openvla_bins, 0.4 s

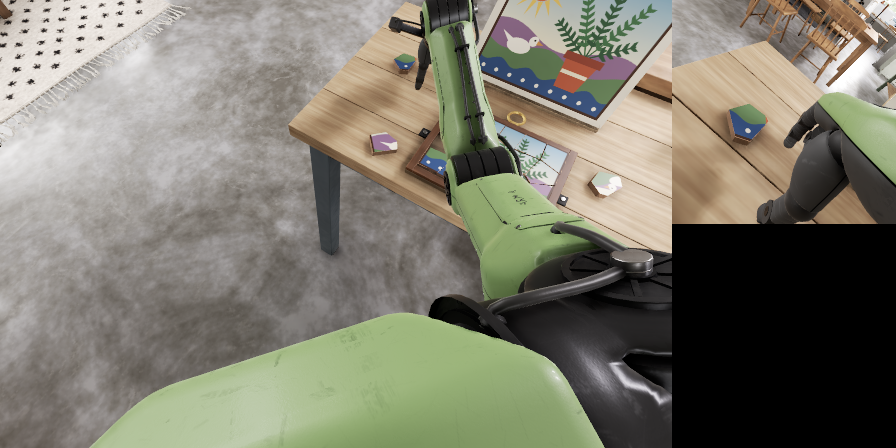R 203 -352 757, -1 41 91, 37 -84 39, 45, tips 15 6 125, 15 87 125, 6 44 74, -10 40 66. Base. Head -17 64. Camera 575, 0 -43 -90

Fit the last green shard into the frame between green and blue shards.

119 115 131 124 125 114 119 128 128 128 128 128 128 128 128 128 128 128 128 128 128 128 128 128
